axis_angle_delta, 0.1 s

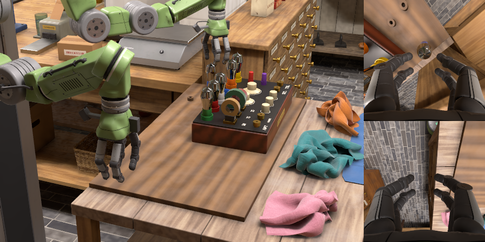R 472 -268 169, 0 0 -100, 0 100 0, 40, tips 18 -28 146, 18 28 146, -18 28 146, -18 -28 146. L 402 622 134, 0 0 -100, -71 71 0, 48, tips 19 32 146, 18 -32 146, -18 -32 147, -18 32 147. Base. Camera 1019 -1263 821, -33 84 -43, 93 37 0

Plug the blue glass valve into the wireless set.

right position: 0.0 0.0 0.0; rotation: -0.38 0.92 -0.06 0.1; gripper: 4.0; thumb: 0.0 0.0 0.0; index: 0.0 0.0 0.0; middle: 0.0 0.0 0.0; ring: 0.0 0.0 0.0
left position: 0.1 0.0 -1.6; rotation: 0.46 -0.59 0.67 0.3; gripper: 4.8; thumb: 0.0 0.0 0.0; index: 0.0 0.0 0.0; middle: 0.0 0.0 0.0; ring: 0.0 0.0 0.0
base: 0.0 0.0 0.0
